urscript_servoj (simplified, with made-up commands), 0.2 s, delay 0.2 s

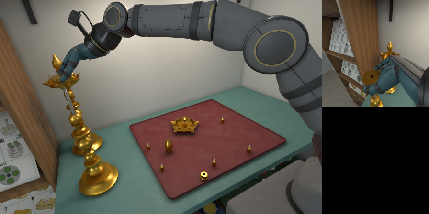R joints -39 32 2 53 19 39 39, 499 475 1260, -13 75 -65, 99 17 0, 31, tips 12 8 105, 13 67 105, 6 37 53. Torso joints 588. Base. Camera -24 417 1378, 82 -33 -47, -42 -90 -10
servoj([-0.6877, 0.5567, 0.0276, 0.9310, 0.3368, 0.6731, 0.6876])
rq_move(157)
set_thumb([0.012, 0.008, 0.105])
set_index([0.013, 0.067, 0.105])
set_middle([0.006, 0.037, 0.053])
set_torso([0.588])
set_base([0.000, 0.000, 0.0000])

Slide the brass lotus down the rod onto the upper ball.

servoj([-0.6975, 0.5649, 0.0235, 0.9248, 0.3309, 0.6629, 0.6972])
rq_move(205)
set_thumb([0.015, 0.020, 0.104])
set_index([0.014, 0.055, 0.104])
set_middle([0.006, 0.038, 0.052])
set_base([0.000, 0.000, 0.0001])
